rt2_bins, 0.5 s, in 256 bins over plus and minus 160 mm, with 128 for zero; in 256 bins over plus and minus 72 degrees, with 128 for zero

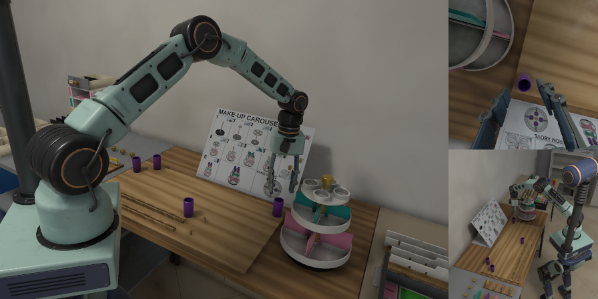R 589 239 130, 0 -1 -100, -96 27 0, 54. Base. Camera 159 -562 639, 25 88 -40, 97 -26 5

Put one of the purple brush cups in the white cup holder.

0 128 131 113 128 128 129 155 128 128 128
